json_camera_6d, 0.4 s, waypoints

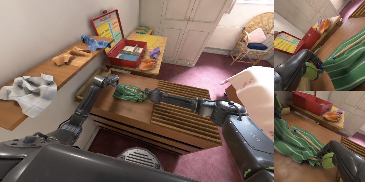R 50 55 727, -33 56 76, 17 -76 63, 0, tips 15 38 125, 22 51 126, 4 48 126, -12 47 122, -28 49 109. L -170 -51 741, -7 42 91, -37 83 -41, 8, tips 14 -34 124, 21 -62 127, 4 -54 124, -13 -52 122, -28 -54 109. Base. Head 12 50. Camera 1315, 0 -64 -77
{"right": {"position": [0.050, 0.055, 0.727], "rotation": [-0.930, -0.332, -0.155, 0.167, -0.759, 0.629], "gripper": 0.000, "thumb": [0.015, 0.038, 0.125], "index": [0.022, 0.051, 0.126], "middle": [0.004, 0.048, 0.126], "ring": [-0.012, 0.047, 0.122], "little": [-0.028, 0.049, 0.109]}, "left": {"position": [-0.170, -0.051, 0.741], "rotation": [0.925, 0.365, -0.101, -0.373, 0.831, -0.411], "gripper": 0.008, "thumb": [0.014, -0.034, 0.124], "index": [0.021, -0.062, 0.127], "middle": [0.004, -0.054, 0.124], "ring": [-0.013, -0.052, 0.122], "little": [-0.028, -0.054, 0.109]}, "base": [0.000, 0.000, 0.000], "head": [0.208, 0.872]}

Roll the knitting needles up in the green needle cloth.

{"right": {"position": [0.053, 0.056, 0.726], "rotation": [-0.921, -0.332, -0.203, 0.135, -0.763, 0.632], "gripper": 0.000, "thumb": [0.015, 0.045, 0.123], "index": [0.020, 0.045, 0.124], "middle": [0.004, 0.045, 0.125], "ring": [-0.012, 0.047, 0.122], "little": [-0.028, 0.048, 0.109]}, "left": {"position": [-0.178, -0.030, 0.710], "rotation": [0.956, 0.294, -0.026, -0.277, 0.867, -0.414], "gripper": 0.000, "thumb": [0.016, -0.045, 0.121], "index": [0.020, -0.051, 0.123], "middle": [0.004, -0.054, 0.124], "ring": [-0.013, -0.052, 0.122], "little": [-0.028, -0.054, 0.109]}, "base": [0.000, 0.000, 0.000], "head": [0.206, 0.872]}
